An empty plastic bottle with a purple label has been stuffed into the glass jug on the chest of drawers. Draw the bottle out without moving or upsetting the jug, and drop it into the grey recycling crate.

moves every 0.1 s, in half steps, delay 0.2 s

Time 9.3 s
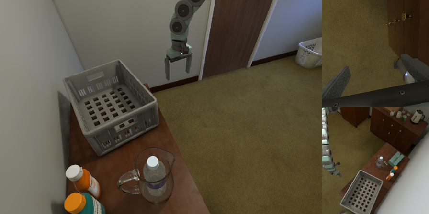C547 R514632426500600500412500453110e553522411

hold
R493496492496504501500
R483492480490508501500
R472480469482516501500
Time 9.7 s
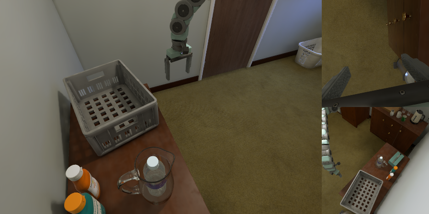C547 R513632426500600499411499454110e553522411

R463468461473524502492
R458458450465534509500
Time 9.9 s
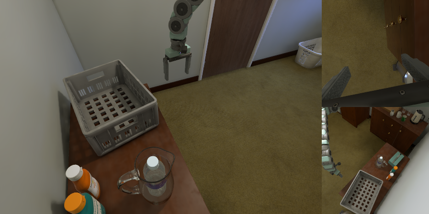C547 R510630423499600493409496459110e553523412

R450454440461540516494
R448452439461544524500
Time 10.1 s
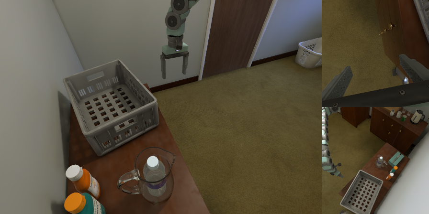C547 R506626418495598482405490471102e554524415

R447452437465546530500
R463464453474536523500e561524502
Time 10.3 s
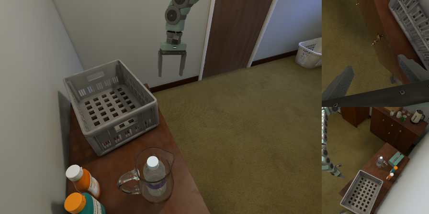C547 R500620411484594471403480488096e559525417

R480482477485518513500
R492494494
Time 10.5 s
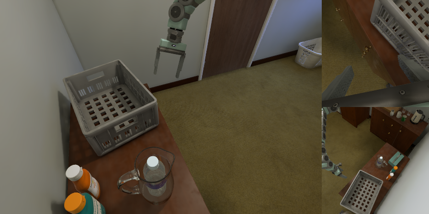C547 R496617406472590466404471504096e565527416

Re514536491
Re514548485
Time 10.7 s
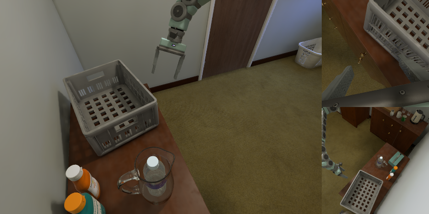C547 R495616405469588464405469507096e566528417

R501502498e510542484
Re504532486
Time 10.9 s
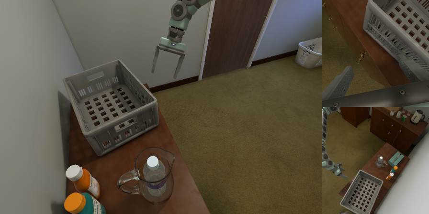C547 R495616405469588464405469507096e568533415

Re503532482
Re500532479
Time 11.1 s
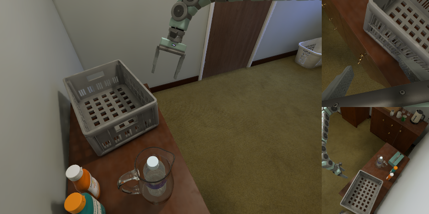C547 R495615405469588464405469507096e568536414

R498500501e497528478
Re491528478
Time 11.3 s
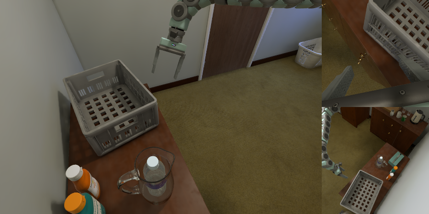C547 R495616405469588464405469507096e568540411

Re489528476
Re489526472
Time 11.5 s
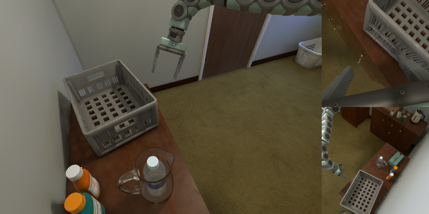C547 R495616405469588464405469507096e568543409

Re487524472
Re483524472
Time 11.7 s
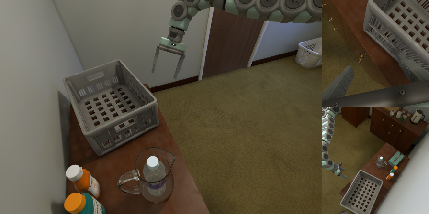C547 R495616405469588464405469507096e567545406

Re482522474
Re482522476
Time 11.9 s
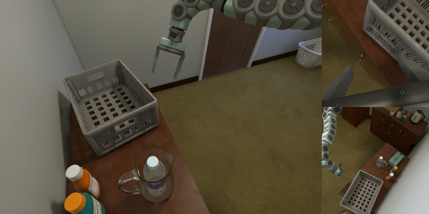C547 R495615405469588464405469507096e565548403

R500502500e486518481
Re489516485
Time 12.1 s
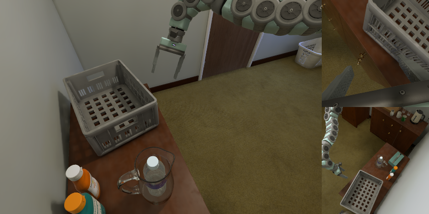C547 R495616405469588464405469507096e563550401

Re488516489
R496500495498502501495e490520486
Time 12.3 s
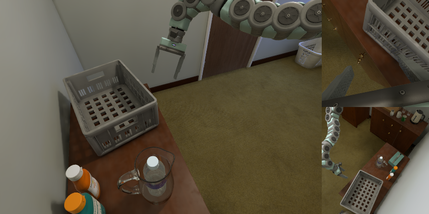C547 R495616406468588464405469507096e562552399

R481484481493516512500
R471470459487532521489
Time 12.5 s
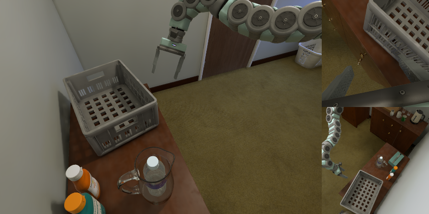C547 R495615405468588464405468508096e561554398

R467460441483542526500
R466456437482548524500
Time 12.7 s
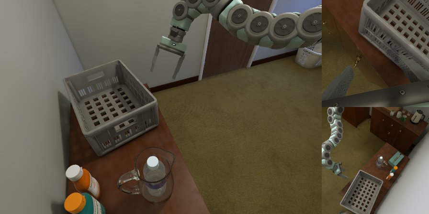C547 R492612401458583464410462519096e561558389

R472454429482548518490
R477450417480546510500
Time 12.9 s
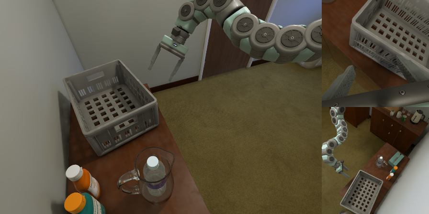C547 R489607395444576468418456537085e562560376

R483452409478544505494
R488460405480540502500e508492370
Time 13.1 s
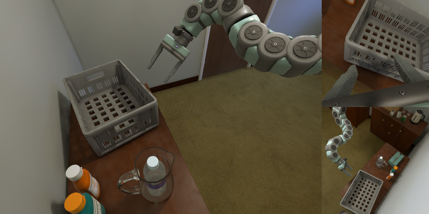C547 R487602387436572473428455553079e561560361

R489468403480538502495e518510382
R488470399479538500500e527520389
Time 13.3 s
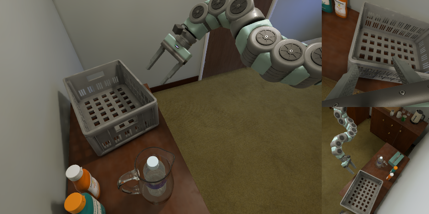C547 R486597377431569477437459566073e562558347

R489470395477538501494e532508388
R492474394477536501500e537504390
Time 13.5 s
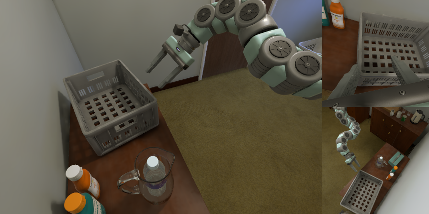C547 R485594367428567482447465577068e565560335

R498480390477534499494e544498390
R499480394479536500500e551502394
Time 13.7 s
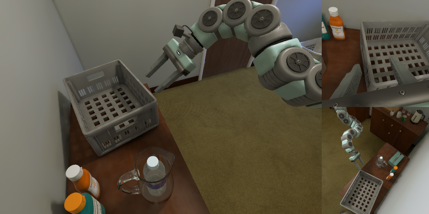C547 R485592355426566485458472586062e569561324

R502486391479534500495e556502401
R510492390480532502500e563510412
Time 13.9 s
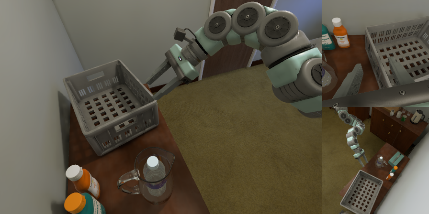C547 R485589344425565490469479593056e574560313

R517496390480530502500e571510418
R524504392484526503500e577502418
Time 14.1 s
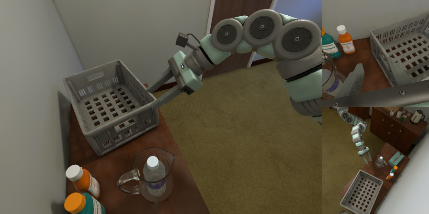C547 R486589333424565494480486597051e580561304

R527508398487522504500e581508431
R533516402489518505500e584518447
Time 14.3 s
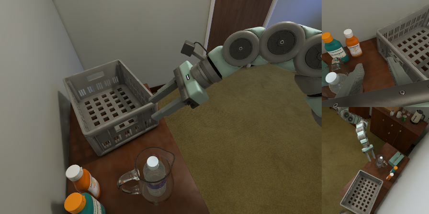C547 R488589322423564497490492599051e588561295

R533518410494516506500e578518455
R530518422495512506500e565526472
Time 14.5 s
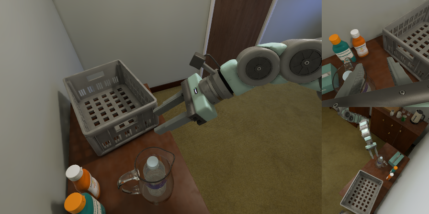C547 R491590311422563500497497600051e596563289

R527514437497508505500e551524482
R519510459497506505500e536516489
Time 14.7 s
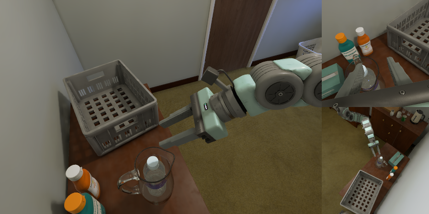C547 R495592302421562502502498600051e603565286

R512506471497504503500e524504490
R506502486
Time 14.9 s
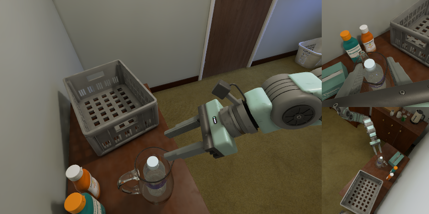C547 R497593298420560504504499600051e607567284

hold
hold
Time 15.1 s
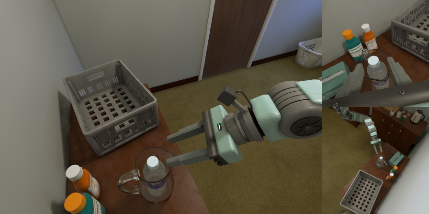C547 R498594296420560504505500600051e609567284

R498502501
R487508500
R477516499
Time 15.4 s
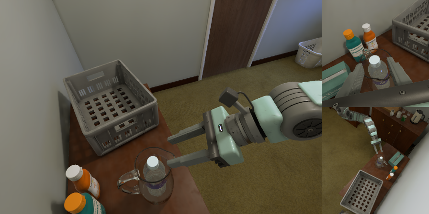C547 R498594296420560504505500600051e609567284

R464526498
R458532500
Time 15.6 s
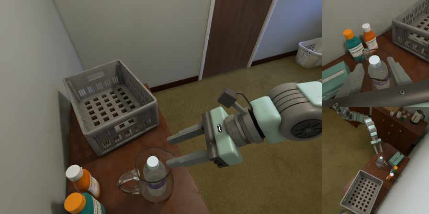C547 R496595296420560504505500600051e607568284

R458534500
R464532498
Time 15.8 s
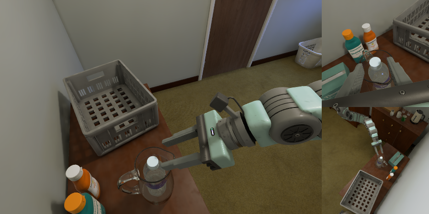C547 R492598296420560505506500600051e603570285

R471526501
R477522501
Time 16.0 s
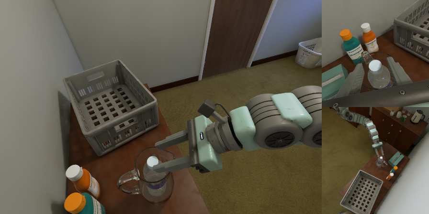C547 R488602296420560505506500600051e599571286

R485518500
R490514501
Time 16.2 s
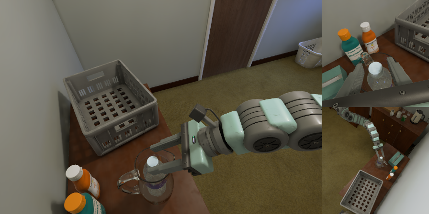C547 R485604296420560505506500600051e597573287

R496510499
hold
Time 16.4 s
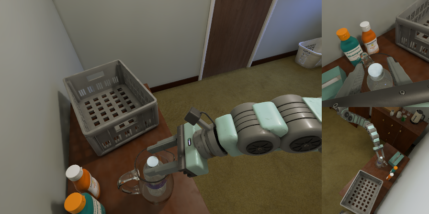C547 R483606296420560505506500600051e596574288

hold
R500500500500500500460
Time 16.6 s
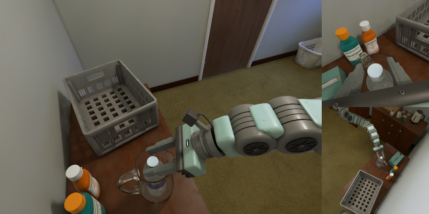C547 R483607296420560504505500600051e596574288

R500500500500500500460
R500500500500500500460
hold
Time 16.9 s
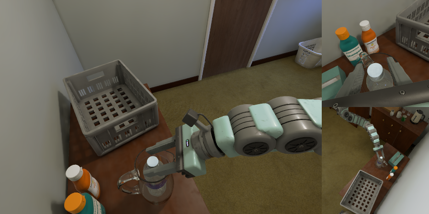C547 R483607296420560504505500600051e596574288

R500500500500500500460
hold
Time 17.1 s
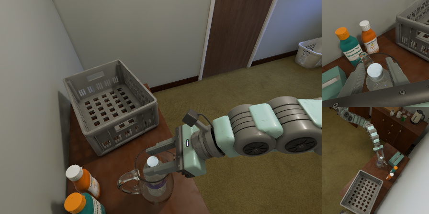C547 R483607296420560504505500600037e596574288

hold
hold
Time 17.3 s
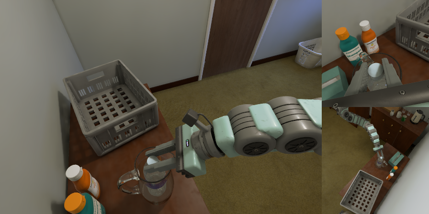C547 R483607296420560504505500600030e596574288

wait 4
R500490500
R500480500
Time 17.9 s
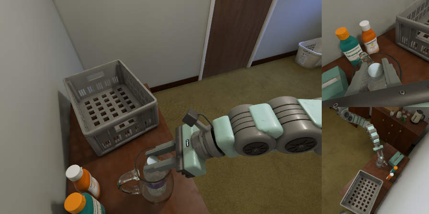C547 R483607296420560504505500600029e596574288

R499470498
R500464500
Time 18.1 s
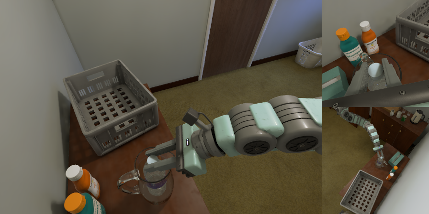C547 R483605296420560504505500600029e596573288

R500456500
R501446502
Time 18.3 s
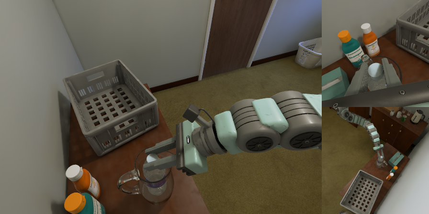C547 R483601295420560504505500600029e595571287

R500432500e488462483
R498418499e483452478
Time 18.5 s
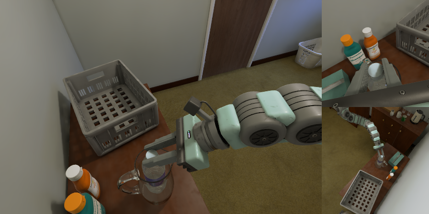C547 R483596296420560504505500600029e595569286

R498402499
R498394501
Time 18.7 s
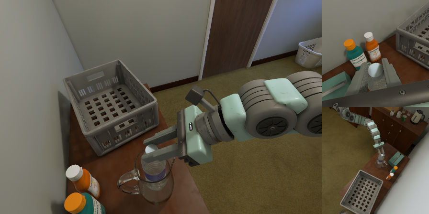C547 R483587296420560504505500600029e593564283

R498390499
R497392503
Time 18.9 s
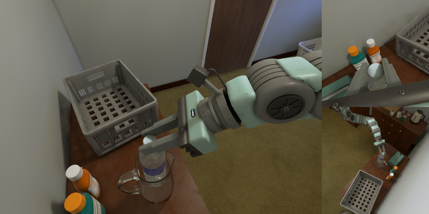C547 R483576295420560504505500600029e590558281

R497398505
R495410510e460440485
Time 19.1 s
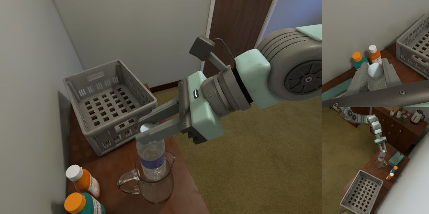C547 R483564296420560504505500600029e586552279

R484430524500502500500e458450498
R472448544501506502500
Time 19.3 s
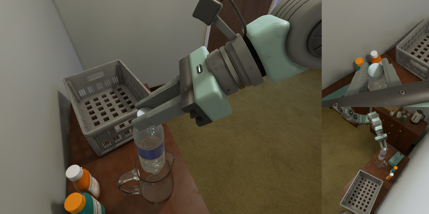C547 R483555296420560504505500600029e582546278

R462470562500508500500
R458484574500508500500
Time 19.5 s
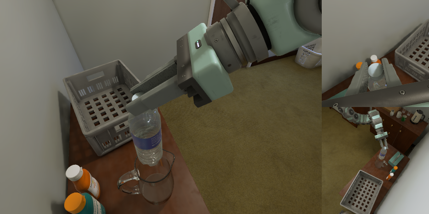C547 R480549301420559506507500600029e577542279

R451490586501508502500
R448498596501508502500
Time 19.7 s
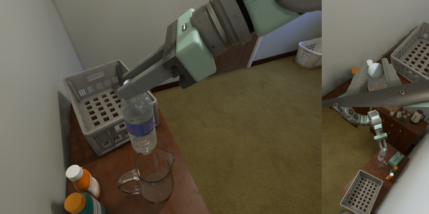C547 R476547308420560508510500599029e570541283

R444502599499510502500
R444502599499510502500
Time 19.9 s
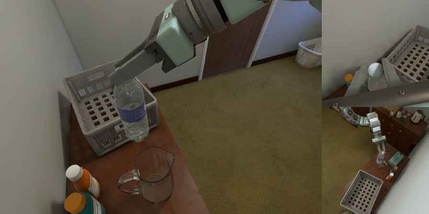C547 R470547318420559511514500599029e564541290

R446502596501510504500
R446502598501510504500
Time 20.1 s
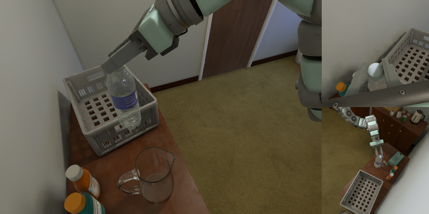C547 R464548328421559514517500598029e558541297

R446504598499510502500
R444504597499510502500
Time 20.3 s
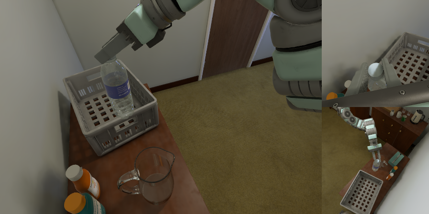C547 R458548339421558518522499598029e552542305

R446510596501510502500
R447524594501508502500
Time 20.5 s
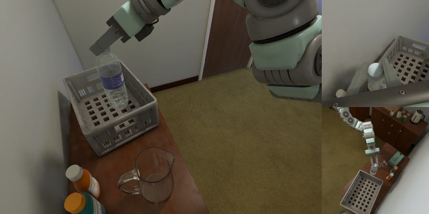C547 R452549349421558521526500597029e547541314

R451542586499508502500e480518571
R458562576499506502500
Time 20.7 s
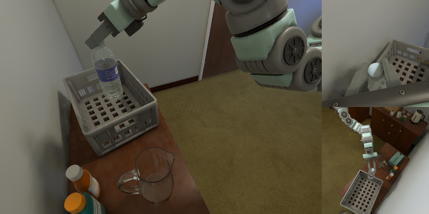C547 R446551359422558524529499596029e543542323

R467580556499504504500
R477594542499504504500
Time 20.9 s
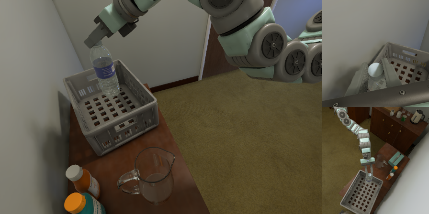C547 R442557368423558526532500595029e541545330

R487608521
R495608510
